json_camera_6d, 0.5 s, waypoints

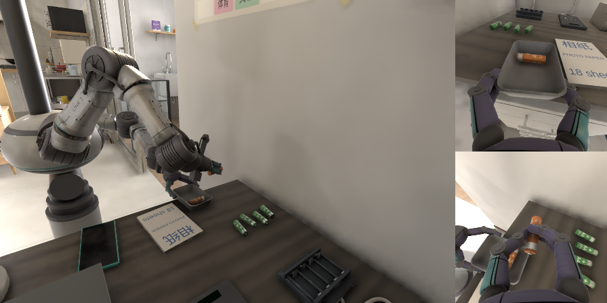R -38 46 603, 37 25 90, 91 10 -40, 2, tips 0 -6 96, 8 2 94, -8 12 97. L -128 119 679, 66 57 -50, -71 24 -67, 67, tips 0 39 97, 8 -40 97, -8 -37 97. Camera 381, 4 -93 -37
{"right": {"position": [-0.038, 0.046, 0.603], "rotation": [0.189, -0.964, 0.187, 0.910, 0.100, -0.403], "gripper": 0.002, "thumb": [0.000, -0.006, 0.096], "index": [0.008, 0.002, 0.094], "middle": [-0.008, 0.012, 0.097]}, "left": {"position": [-0.128, 0.119, 0.679], "rotation": [0.262, -0.788, -0.557, -0.708, 0.235, -0.666], "gripper": 0.067, "thumb": [0.000, 0.039, 0.097], "index": [0.008, -0.040, 0.097], "middle": [-0.008, -0.037, 0.097]}}

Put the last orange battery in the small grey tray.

{"right": {"position": [-0.102, 0.080, 0.651], "rotation": [-0.074, -0.979, 0.188, 0.988, -0.046, 0.149], "gripper": 0.000, "thumb": [0.000, -0.005, 0.095], "index": [0.008, 0.006, 0.096], "middle": [-0.008, 0.003, 0.094]}, "left": {"position": [-0.128, 0.119, 0.679], "rotation": [0.262, -0.788, -0.556, -0.708, 0.235, -0.666], "gripper": 0.052, "thumb": [0.000, 0.030, 0.098], "index": [0.008, -0.030, 0.098], "middle": [-0.008, -0.028, 0.098]}}
